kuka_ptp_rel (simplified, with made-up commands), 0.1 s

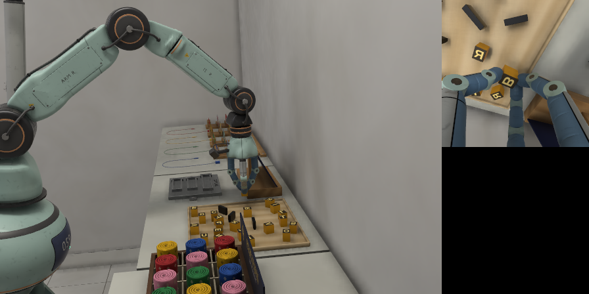R joints -12 41 84 -2 47 -70, 547 121 873, 0 1 -100, 11 99 1, 14, tips 0 -27 146, 7 6 147, -7 6 147. Torso joints 268. Base. Camera 403 -1138 1326, 6 96 -25, 99 -8 -6

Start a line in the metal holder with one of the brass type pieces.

PTP_REL {A1 -2.46, A2 -0.88, A3 2.15, A4 -0.69, A5 -1.05, A6 12.59}
GRIP(0.1)
